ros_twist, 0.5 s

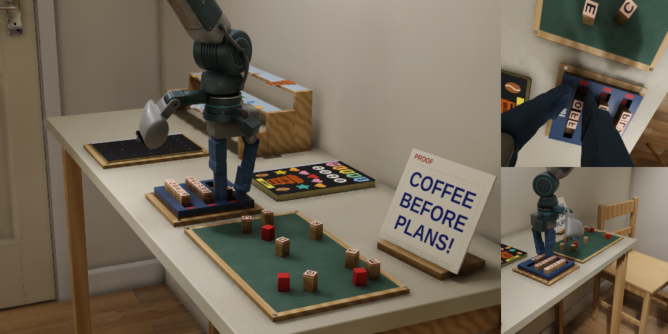R 682 110 28, 0 0 -100, -94 33 0, 22. Camera -233 -922 502, 66 69 -30, 73 -69 0

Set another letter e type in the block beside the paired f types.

twist: {linear: {x: -0.003, y: 0.001, z: 0.011}, angular: {x: 0.00, y: 0.00, z: 0.00}}
gripper: {position: 0.021}
